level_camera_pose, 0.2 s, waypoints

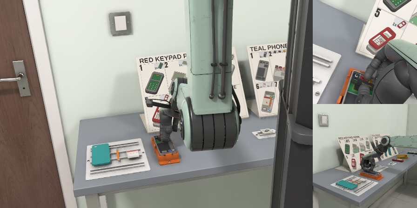R -9 524 992, -21 98 1, -5 -2 100, 4, tips 23 40 129, 24 73 131, 8 52 90, -13 48 80. Base. Camera 1350, -2 37 93, 100 6 0
R498631498479598501495498600004t500500500i500500500m500500500r500500500 B500500500

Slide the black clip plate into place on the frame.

R498631498479598500495498600000t500505500i501495500r499500500
